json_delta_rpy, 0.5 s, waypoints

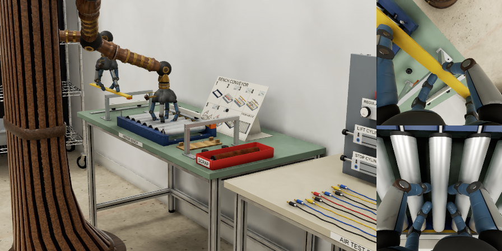R 606 38 855, 1 0 -100, 70 72 1, 56, tips 0 -39 178, 36 5 177, 3 37 177, -36 -4 177. L 463 427 992, 0 0 -100, -100 1 0, 23, tips 0 23 178, 131 0 169, 1 -19 178, -130 -1 170. Base. Camera -933 -2466 1568, 54 80 -24, 83 -56 0

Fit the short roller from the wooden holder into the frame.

{"right": {"position": {"x": -0.8, "y": -2.5, "z": 89.0}, "rotation": {"roll": -0.2, "pitch": 0.6, "yaw": -0.1}, "grip": 0.32, "thumb": {"thumb_x": 0.0, "thumb_y": -2.1, "thumb_z": 0.2}, "index": {"index_x": 4.7, "index_y": -3.9, "index_z": 1.1}, "middle": {"middle_x": -2.6, "middle_y": 5.0, "middle_z": 1.1}, "ring": {"ring_x": -5.9, "ring_y": 3.9, "ring_z": 1.1}}, "left": {"position": {"x": -0.1, "y": 0.2, "z": 0.6}, "grip": 0.04, "thumb": {"thumb_x": 0.0, "thumb_y": -30.2, "thumb_z": -20.3}, "index": {"index_x": -7.5, "index_y": 0.2, "index_z": 4.6}, "middle": {"middle_x": -0.2, "middle_y": 41.0, "middle_z": -32.0}, "ring": {"ring_x": 7.5, "ring_y": 0.1, "ring_z": 4.3}}, "base": {"forward": -0.1, "left": 0.0, "turn_left": 0.0}}
